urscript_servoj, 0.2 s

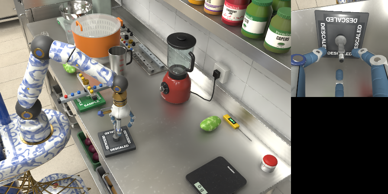R joints 21 17 -16 105 5 59 -93, 409 -242 106, 0 -1 -100, 59 81 -1, 61, tips 0 -40 148, 31 20 149, -34 19 148. Torso joints 521. Base. Camera 27 -1113 1107, 38 65 -65, 87 -49 2
servoj([0.3741, 0.2903, -0.2708, 1.8382, 0.0833, 1.0213, -1.6149])
rq_move(145)
set_thumb([0.000, -0.040, 0.148])
set_index([0.031, 0.020, 0.149])
set_middle([-0.034, 0.019, 0.148])
set_torso([0.521])
set_base([0.000, 0.000, 0.0000])

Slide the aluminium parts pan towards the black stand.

servoj([0.3427, 0.2978, -0.2422, 1.8087, 0.0795, 1.0218, -1.6175])
rq_move(89)
set_thumb([0.000, -0.054, 0.147])
set_index([0.048, 0.028, 0.146])
set_middle([-0.046, 0.027, 0.147])
set_base([0.000, 0.000, 0.0007])
